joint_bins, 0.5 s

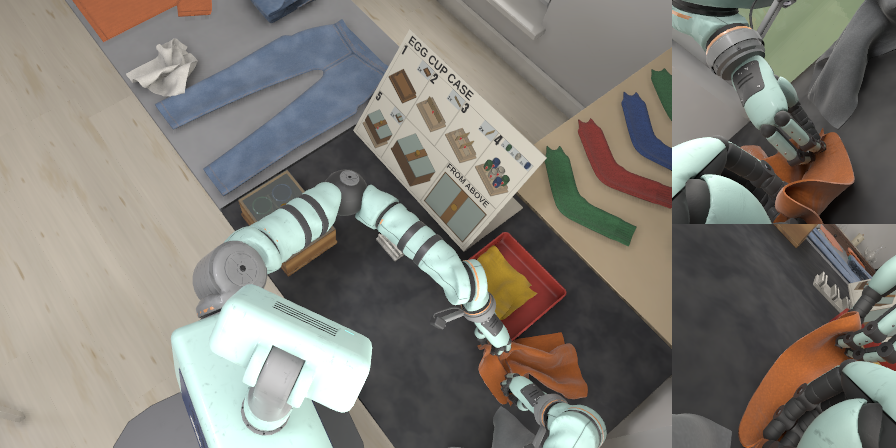R joints 46 30 -17 89 107 -108 -22, 521 -128 11, 0 3 -100, -1 100 3, 0, tips 13 37 101, 18 48 103, 4 48 104. L joints 75 40 -63 100 83 -63 27, 515 -21 62, 2 -3 -100, -44 90 -3, 1, tips 13 -36 102, 18 -49 104, 3 -51 104. Torso joints 170. Base. Camera 117 -147 1228, 19 39 -90, 90 -43 0

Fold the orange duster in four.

131 132 127 133 134 126 135 0 128 130 128 128 127 128 128 126 128 129 133 129 136 126 125 138 0 128 128 128 128 128 128 128 128 128 128 128 128 128
